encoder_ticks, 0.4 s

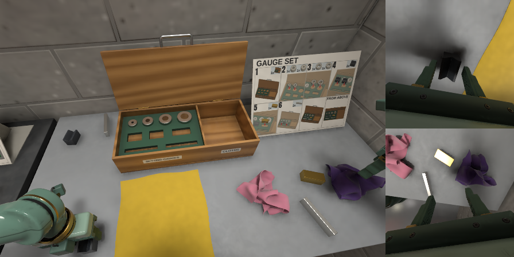R joints 52 91 -56 118 116 -98 26, 344 -446 196, 1 1 -100, 51 -86 0, 62. L joints 20 72 -63 139 70 -91 106, 217 284 41, -1 0 -100, 20 -98 0, 52. Torso joints 388. Base. Head 0 50. Camera 125 0 601, 64 0 -77, 0 -100 0
2636,3078,1413,3389,3367,938,2349,62,2278,2872,1333,3633,2843,1010,3250,52,388,0,0,2048,2047,2616

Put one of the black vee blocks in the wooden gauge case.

2636,3078,1413,3389,3367,937,2349,62,2263,2862,1324,3619,2814,1024,3246,52,388,0,0,2048,2047,2616
